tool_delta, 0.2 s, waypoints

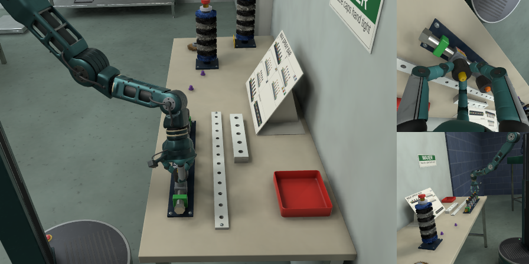R -85 790 902, -4 97 24, -17 -24 95, 33, tips 0 -29 152, 20 11 152, -20 12 152. Base. Camera 895, -2 58 81, 100 3 0

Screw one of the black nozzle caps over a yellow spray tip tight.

R502500500500495519485t500513495i481490490m518490490 B500500500
